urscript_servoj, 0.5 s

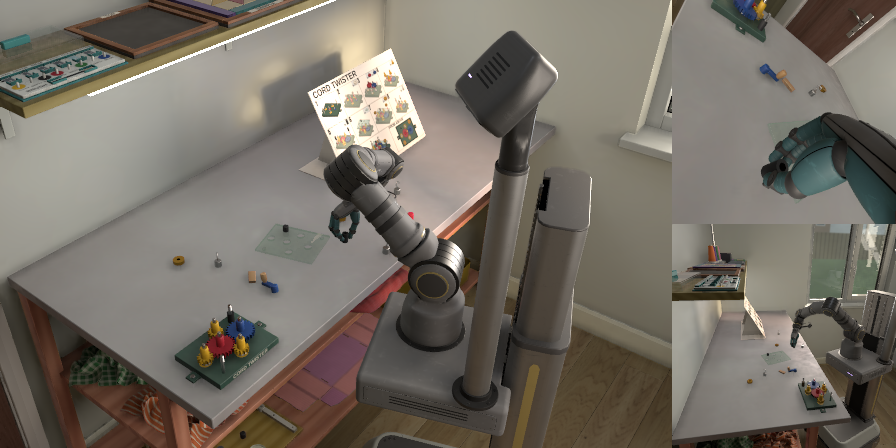R joints -2 46 -75 115 80 87 -135, 329 -250 59, 0 0 -100, 87 50 0, 9, tips 13 28 105, 20 49 105, 6 50 106. Torso joints 458. Base. Camera -91 1171 1110, 25 -79 -57, -95 -30 0
servoj([-0.0278, 0.8025, -1.3010, 2.0096, 1.4005, 1.5149, -2.3648])
rq_move(227)
set_thumb([0.013, 0.028, 0.105])
set_index([0.020, 0.049, 0.105])
set_middle([0.006, 0.050, 0.106])
set_torso([0.458])
set_base([0.000, 0.000, 0.0000])

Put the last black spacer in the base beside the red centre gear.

servoj([-0.7139, 0.6804, -1.5900, 2.3080, 1.4201, 1.3605, -2.2063])
rq_move(255)
set_thumb([0.013, 0.033, 0.103])
set_index([0.020, 0.047, 0.104])
set_middle([0.006, 0.047, 0.105])
set_base([0.000, 0.000, -0.0001])
